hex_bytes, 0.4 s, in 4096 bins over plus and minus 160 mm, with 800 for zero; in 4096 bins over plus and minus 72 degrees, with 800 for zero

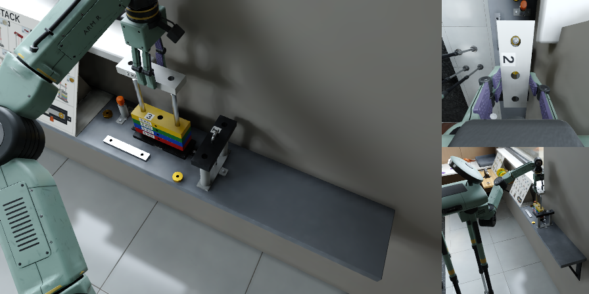R -141 526 569, 0 100 -1, 44 1 90, 50. Base. Camera 806, 2 83 56, 100 -2 0

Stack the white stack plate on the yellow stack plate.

8047F788D800800800ACD800800800
